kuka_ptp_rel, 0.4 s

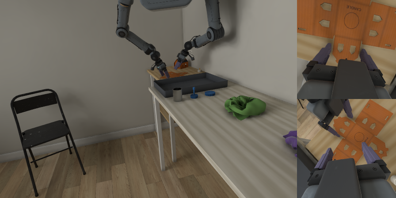R joints 3 11 -22 82 -55 -43 0, 394 -31 95, 13 51 -85, 97 -24 0, 94. L joints 38 27 -91 71 -25 -20 52, 417 81 17, 20 -33 -92, -85 -52 0, 94. Torso joints 655. Base. Camera -1348 -54 442, 93 17 -34, 14 -98 -10

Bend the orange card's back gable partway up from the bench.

R: PTP_REL {A1 0.06, A2 -0.04, A3 -0.01, A4 -0.06, A5 0.02, A6 0.00, A7 -0.02}
L: PTP_REL {A1 0.22, A2 0.19, A3 0.05, A4 0.17, A5 -0.28, A6 0.16, A7 -0.12}
L: GRIP(83.6)
